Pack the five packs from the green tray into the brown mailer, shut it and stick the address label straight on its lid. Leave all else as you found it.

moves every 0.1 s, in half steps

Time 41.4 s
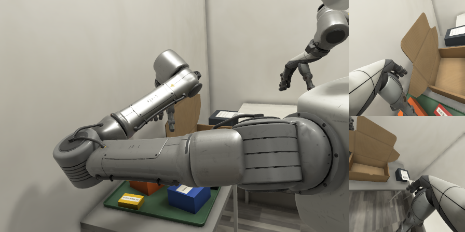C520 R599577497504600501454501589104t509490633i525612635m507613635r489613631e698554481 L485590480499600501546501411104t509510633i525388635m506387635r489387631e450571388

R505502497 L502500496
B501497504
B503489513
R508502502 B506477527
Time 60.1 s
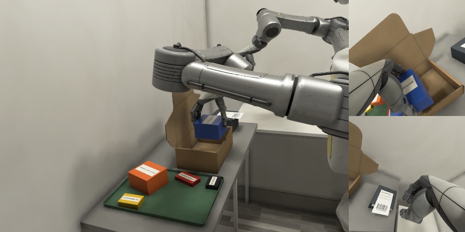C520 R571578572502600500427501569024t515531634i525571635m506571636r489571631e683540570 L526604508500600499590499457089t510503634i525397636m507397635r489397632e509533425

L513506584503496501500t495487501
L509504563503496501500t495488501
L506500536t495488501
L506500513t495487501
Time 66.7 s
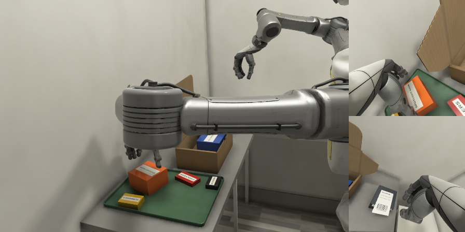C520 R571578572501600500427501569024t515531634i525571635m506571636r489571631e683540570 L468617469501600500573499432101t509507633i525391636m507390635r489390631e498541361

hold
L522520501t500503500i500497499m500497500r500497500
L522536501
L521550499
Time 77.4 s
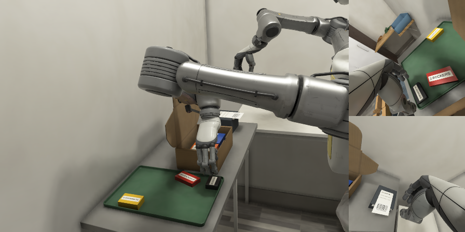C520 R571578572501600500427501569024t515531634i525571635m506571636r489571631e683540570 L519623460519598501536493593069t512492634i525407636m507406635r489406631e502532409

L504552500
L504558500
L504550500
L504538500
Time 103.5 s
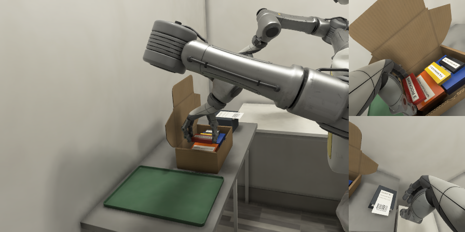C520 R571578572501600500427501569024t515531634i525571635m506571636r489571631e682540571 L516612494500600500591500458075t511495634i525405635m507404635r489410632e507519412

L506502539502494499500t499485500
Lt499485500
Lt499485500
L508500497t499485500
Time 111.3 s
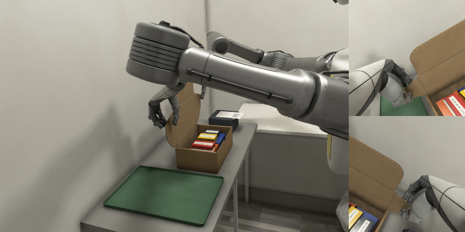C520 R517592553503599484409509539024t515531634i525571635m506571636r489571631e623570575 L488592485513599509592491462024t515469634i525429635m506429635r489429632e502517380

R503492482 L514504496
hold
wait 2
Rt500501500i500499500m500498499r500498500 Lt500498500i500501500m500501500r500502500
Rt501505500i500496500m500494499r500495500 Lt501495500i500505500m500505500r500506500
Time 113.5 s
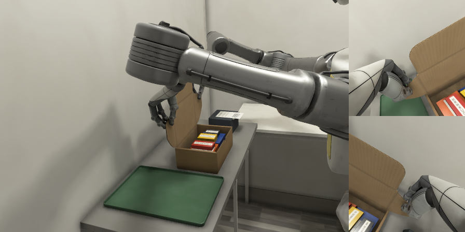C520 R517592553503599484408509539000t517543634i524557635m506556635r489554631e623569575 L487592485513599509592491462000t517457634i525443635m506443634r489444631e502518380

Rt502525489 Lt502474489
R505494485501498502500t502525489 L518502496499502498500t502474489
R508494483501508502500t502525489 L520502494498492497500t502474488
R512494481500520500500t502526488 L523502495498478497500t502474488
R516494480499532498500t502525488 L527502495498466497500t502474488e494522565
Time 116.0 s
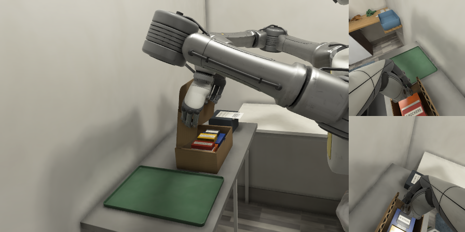C520 R527594538457588481534535587000t517541634i523555634m507556635r489554631e615540572 L505595488485588544540465584000t517459635i524445634m506443634r489444631e509513408

R543534475517498542500t501528488 L547534485518498540500t501471487
R540538473517498542500t501528487i499491496 L543538485520498539500t501471487
R535540476514500541500t501528487 L539538487519498538500t501471487
R528536480511500533500t501528487i498492496 L535534488516500533500t501471487
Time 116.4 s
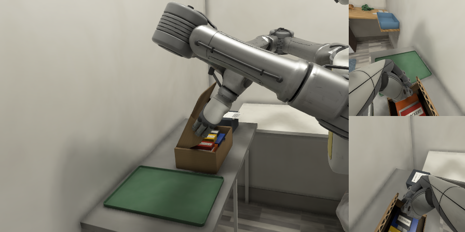C520 R534601535432573492523532592000t517540634i525555634m507556634r489555631e623544575 L512601485460573555550467580000t517459634i524445634m507443634r489444631e514511418

R522530482509500525500t501529488 L530528491513500525500t501471487
R512518485504500514500t501529488i498493497 L520518494507498512500t501471487
Rt501529488 Lt501471487
R499502491500500500500t501529488i499492497 Lt501471487
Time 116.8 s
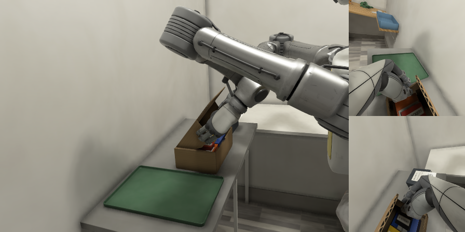C520 R537604534424565495519530593000t517540634i524555634m507556634r489555631e623548575 L515604484451564559554470578000t517459634i524444635m507443634r489444631e517513426

R499502491t501529488 L508502497502500499500t501471487
Rt501529488 Lt501471487i498511495
Rt501529487 Lt501471487
Rt501529487 Lt501471487
Rt501529487 Lt501471487
Rt501529487 L509502499t501471487
Rt501529487 L511504498t500471487
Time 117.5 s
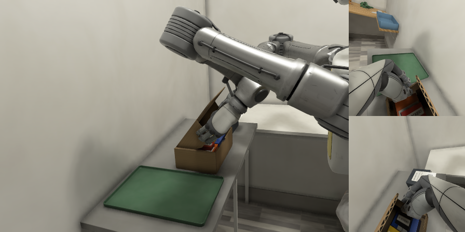C520 R537604534424565495519530594000t517540634i525555634m507556635r489555631e623548575 L515604484451564559554470578000t517459634i524444635m507443634r489444631e517513426

Rt501529487i498493497 Lt500471487
Rt501529487 Lt500471487
Rt501529487 L509502499t500471487
Rt501529487m499490495 Lt500471487i498510496
Rt501529487 Lt500485495i499505498m500503499r500502499
Rt501529487 Lt500501500i500501500m500501500r500501500
Rt501529487 Li500499500m500499500r500499500
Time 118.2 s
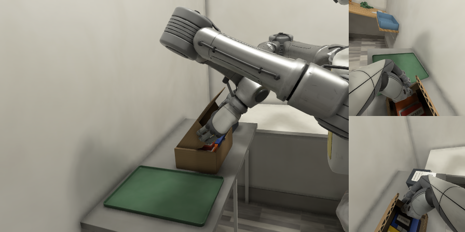C520 R537604534424565495519529594000t517540634i524555634m507556635r489555631e623548575 L515604484451564559554470578000t517460635i524444635m507443635r489444632e517513427

Rt501529487
Rt501529487 Lt500500499i500499500m500498500r500498500
Rt501529487 Li500499500
Rt501529487i499493497 Lt499504500i500495500m500494500r500494500
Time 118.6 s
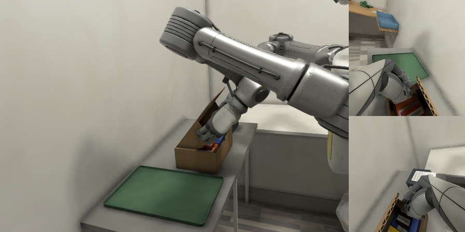C520 R537604534424565495519530594000t517540634i524555634m507556635r489555631e623548575 L515604484451564559554469578004t517461634i524442635m507441635r489442632e517513426

Rt501529487 Lt499507500i500489500m500489500r500490499
Rt501529487 Lt499508500i500485499m500489500r500482500
Rt501529487 Li500491500r500487499
Rt501529487 Li501497501m500498501r500494500
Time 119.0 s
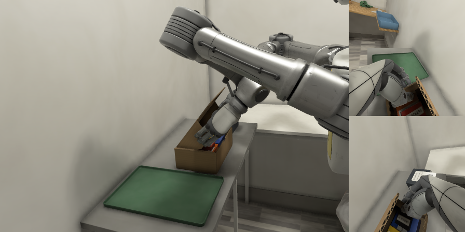C520 R537604534424565495520530594000t517540634i524555634m507556635r489555631e623548575 L515604484451564559554469578024t515469634i524428634m507429635r489426631e517513426

Rt501529487 Lr500502500
Rt501529487 L515496493r500504500
Rt501529487 L523484483i500501500r500503500
Rt501529487i499494498 L535468476505494492500
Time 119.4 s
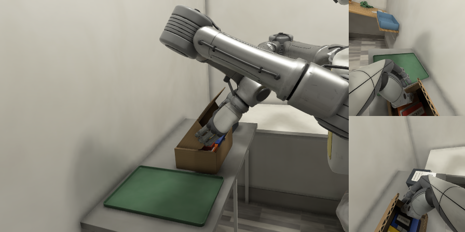C520 R537604534424565495519530594000t517540634i524555634m507556635r489555631e623548575 L517603483451564559554469578024t515470634i525429636m507429636r489428631e517512426

Rt501529487 L546452476512484481500
Rt501529487 L552446481517476470500
Rt501529487 L552446493522470463500
Rt501529487 L548450505526468458500
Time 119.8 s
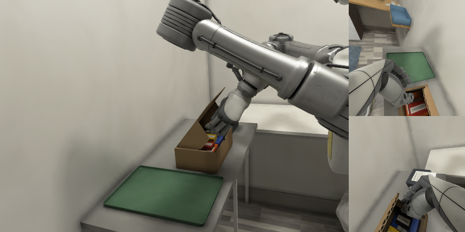C520 R537604534424565495519529594000t517540634i524555635m507556635r489555631e623548575 L525592479454566559535452581024t515470634i525429636m507429636r489428631e516507417

Rt501529487 L543454513527466457500e458530441
Rt501529487 L539458520527466457500e459536450
Rt501529487 L535460533527466457500
Rt501529487 L531464542527468457500
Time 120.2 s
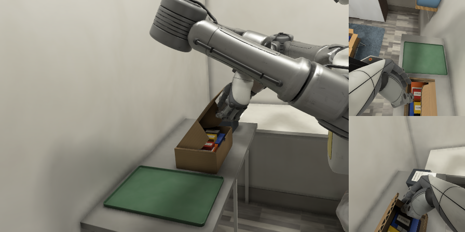C520 R537604534424565495519529594000t517540634i524555635m507556635r489555631e623548575 L532584482458568561503434575024t515470634i525429636m507429636r489428631e513506409

Rt501529487 L529464546528468459500
Rt501529487 L524466546528466459500
Rt501529487m498489495 L522470550530466458500
Rt501529487 L514474553528468459500
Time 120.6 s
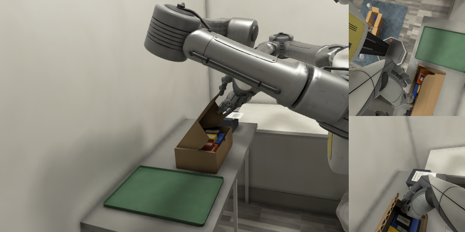C520 R537604534424565495519529594000t517540634i524555635m507556635r489555631e623548575 L536577491463568564465426558024t515470634i525430636m507429636r489428631e509511405

Rt501529487 L505476553527470460500
Rt500529486m501490495 L502482548524474466500
Rt500529486m501491495 L500490538519480474500
Rt500529487m501490495 L500494523513486483500
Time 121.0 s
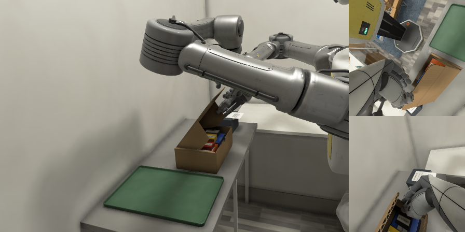C520 R537604534424565495519529594000t517541634i524555635m506556635r489555631e623548575 L537572503467565568434432533024t515470634i525430636m507429636r489428631e505517403

Rt500529487 L502496511
Rt500529487i499495498
Rt500529487
Rt500529487m498489494
Rt500529487
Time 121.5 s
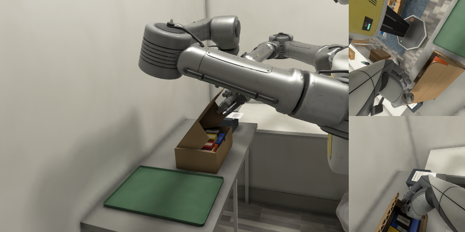C520 R537604534424565495520529594000t517540634i524555635m507556635r489555631e623548575 L537572504467565569431434530024t515470634i525429636m507429636r489428631e505519403

Rt500529487
Rt500529487m500490495 L504496500
Rt500529487 L503496501
Rt500529487
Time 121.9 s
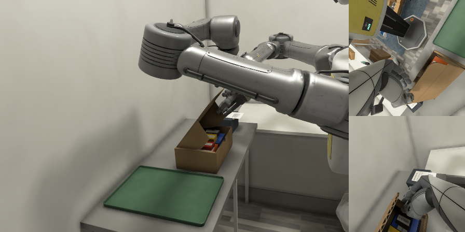C520 R537604534424565495519529594000t517540634i524555635m505556635r489555631e623548575 L536572504467565569431434530024t515470634i525430636m507429636r489428631e505519402

Rt500529487 L506498501
Rt500529487
Rt500529487 L506500501
Rt500529487 L501510502501500502500
Rt500529487 L497520502
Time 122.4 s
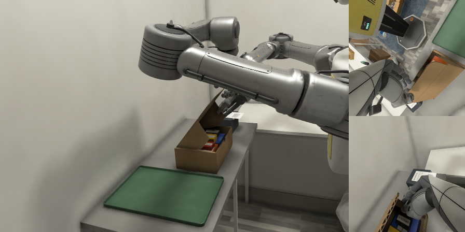C520 R537604534424565495519529594000t517540634i524555635m506556635r489555631e623548575 L536573504467564569432433529024t515470634i525430636m507429636r489428631e504519403

Rt500529487 L489526505501500502500
Rt500529487 L485528507
Rt499529487 L485528507
Rt499529487 L489524505
